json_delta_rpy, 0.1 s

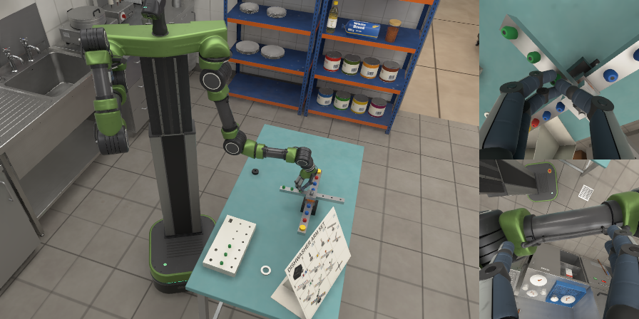R 253 -201 1659, 0 0 -100, 100 0 0, 126, tips 0 -75 146, 12 74 147, -12 74 147. L 264 650 985, 4 -17 -98, -18 97 -18, 0, tips 0 3 142, 12 -12 147, -12 -2 144. Base. Camera 1565 55 2451, -72 14 -68, 16 99 3

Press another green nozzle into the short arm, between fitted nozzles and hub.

{"left": {"thumb": {"thumb_x": 0.0, "thumb_y": 4.4, "thumb_z": 3.5}, "index": {"index_x": 0.0, "index_y": -4.8, "index_z": 1.7}, "middle": {"middle_x": 0.0, "middle_y": -3.6, "middle_z": 2.1}}}
